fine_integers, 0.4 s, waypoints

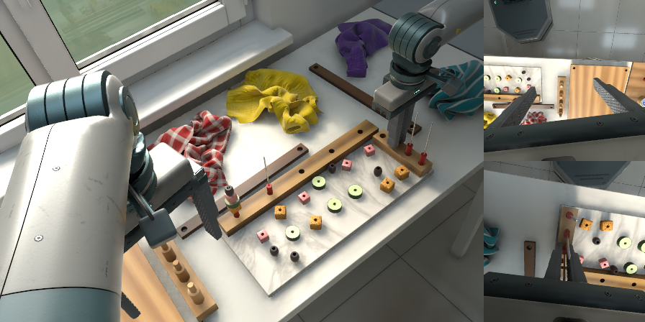R 503 -207 56, 1 0 -100, 18 98 0, 11. L 507 348 302, 0 0 -100, 0 100 0, 128. Camera 219 409 780, 54 -38 -76, -70 -69 -15
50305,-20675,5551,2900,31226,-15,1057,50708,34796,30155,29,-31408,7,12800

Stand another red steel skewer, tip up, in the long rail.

50319,-20540,8042,2812,31347,-19,0,50662,34850,30187,39,-31411,26,12800
